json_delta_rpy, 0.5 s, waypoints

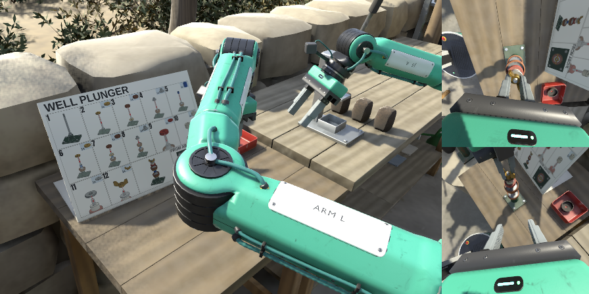R 650 49 241, 16 54 -83, 96 -28 0, 56. L 697 216 197, 1 0 -100, 100 -7 1, 20. Camera 87 671 654, 69 -48 -54, -54 -84 5

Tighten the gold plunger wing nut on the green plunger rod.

{"right": {"position": {"x": -0.2, "y": -0.6, "z": 0.3}, "rotation": {"roll": 0.1, "pitch": 0.0, "yaw": 0.0}}, "left": {"position": {"x": -1.3, "y": -2.2, "z": -0.1}, "rotation": {"roll": 0.0, "pitch": 0.0, "yaw": -1.2}, "grip": 0.58}}
